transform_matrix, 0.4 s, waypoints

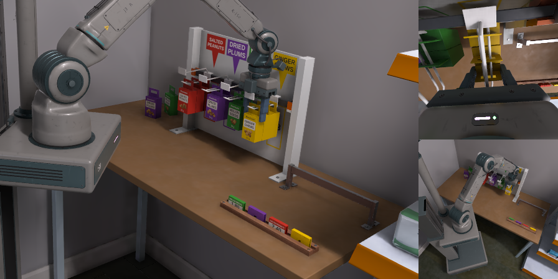R 560 276 191, 0 0 -100, 72 -69 0, 53. Base. Camera 458 -1290 707, -2 93 -36, 100 5 8
matrix: 0.691 0.723 0.001 0.560 0.723 -0.691 -0.001 0.276 0.000 0.001 -1.000 0.191; gripper: 0.053
base: 0.000 0.000 0.000

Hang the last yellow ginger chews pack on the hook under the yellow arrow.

matrix: 0.691 0.723 0.000 0.560 0.723 -0.691 -0.002 0.276 -0.001 0.001 -1.000 0.191; gripper: 0.072
